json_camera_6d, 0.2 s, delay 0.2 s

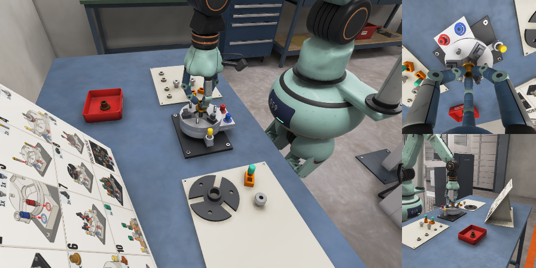R 1 -90 594, -5 73 68, -68 47 -56, 14, tips 0 -16 146, 13 7 146, -13 7 146. Base. Camera 453, 4 -73 -68
{"arm": {"position": [0.001, -0.090, 0.594], "rotation": [0.729, 0.489, -0.478, -0.683, 0.473, -0.557], "gripper": 0.014, "thumb": [0.000, -0.016, 0.146], "index": [0.013, 0.007, 0.146], "middle": [-0.013, 0.007, 0.146]}, "base": [0.000, 0.000, 0.000]}

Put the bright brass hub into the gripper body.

{"arm": {"position": [0.000, -0.080, 0.601], "rotation": [0.729, 0.489, -0.478, -0.683, 0.474, -0.556], "gripper": 0.000, "thumb": [0.000, -0.005, 0.140], "index": [-0.002, -0.001, 0.138], "middle": [0.002, -0.003, 0.137]}, "base": [0.000, 0.000, 0.000]}
